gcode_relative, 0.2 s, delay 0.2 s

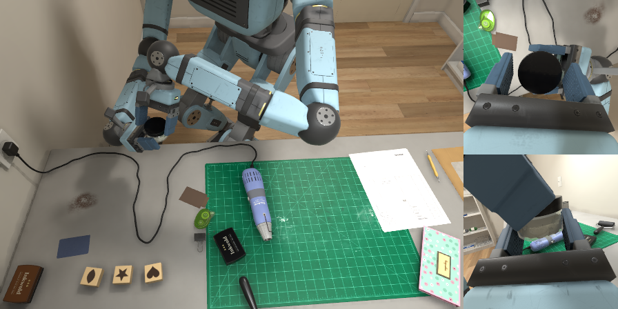R 583 210 210, -32 86 39, 94 35 0, 56. L 583 208 249, 51 17 -84, 32 -95 0, 75. Camera 838 687 840, -44 -37 -82, -66 75 1

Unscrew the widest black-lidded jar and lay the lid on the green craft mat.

T1 G91 G1 X0.0 Y0.0 Z0.0 A0.0 B0.0 C0.0 S46.3
T2 G91 G1 X-0.4 Y-0.2 Z0.6 A-1.6 B6.4 C-5.4 S75.2
